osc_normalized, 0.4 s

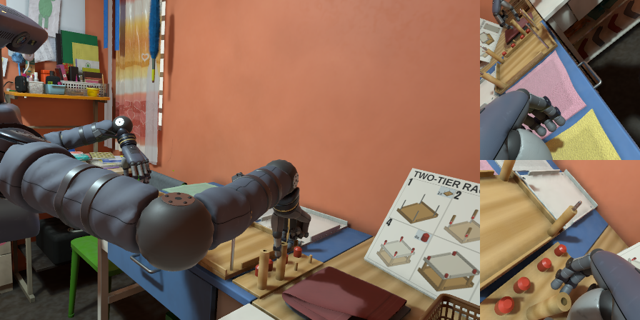R 569 -395 86, 0 0 -100, 94 35 0, 34, tips 15 22 124, 24 71 125, 6 69 126, -10 40 66, -21 39 60. L 488 245 103, 0 0 -100, -4 100 0, 50, tips 15 -15 124, 21 -79 125, 4 -79 125, -12 -80 122, -28 -82 109. Base. Camera -44 -883 432, 67 72 -18, 74 -67 7

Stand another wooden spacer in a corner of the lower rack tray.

[0.000, 0.000, 0.000, 0.000, 0.000, 0.000, 0.58, 0.001, 0.029, 0.000, 0.000, -0.030, 0.000, 0.000, -0.046, -0.003, 0.000, 0.000, 0.000, 0.000, 0.000, 0.000, 0.000, 0.000, 0.000, 0.000, 0.000, 0.000, -0.04, 0.000, 0.000, 0.000, 0.000, 0.000, 0.000, 0.000, 0.000, 0.000, 0.000, 0.000, 0.000, 0.000, 0.000, 0.000, 0.000, 0.000, 0.000]
